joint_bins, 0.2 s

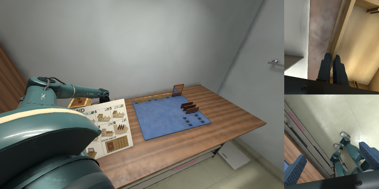R joints -19 130 36 113 -52 85 90, 370 -278 420, -1 -1 -100, -76 -65 1, 110. L joints 72 82 -107 73 -82 56 -45, 353 598 55, 0 0 -100, 56 83 0, 7. Torso joints 458. Base. Head 40 34. Camera 97 57 625, 63 53 -56, 64 -77 0

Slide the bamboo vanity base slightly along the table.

128 128 128 128 128 128 128 255 128 128 128 128 128 128 128 42 128 128 128 128 128 128
